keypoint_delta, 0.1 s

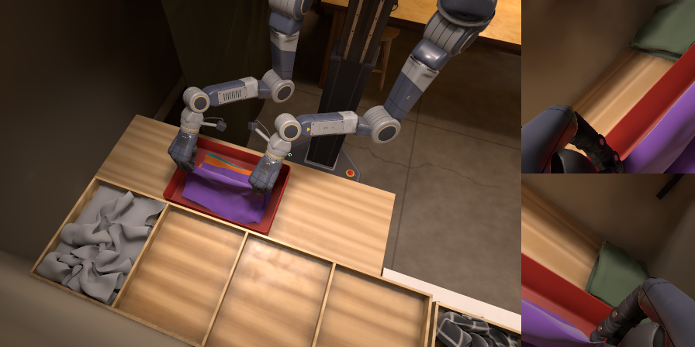R -247 943 516, -5 99 -9, -43 -11 -89, 0, tips 16 38 124, 25 48 125, 6 46 124, -10 43 56, -22 42 51. L -15 941 435, -6 99 -9, 56 11 82, 0, tips 15 -41 124, 23 -43 123, 6 -49 126, -10 -43 56, -22 -41 51. Base. Camera 1092, -1 89 46, 100 1 0

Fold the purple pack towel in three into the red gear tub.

R505522514503500504503501504t505542475i491479489m498483488r500500500l500500500 L505522515503501504503502504t507460475i494517491m497521486r500500500l501501501 B500500500
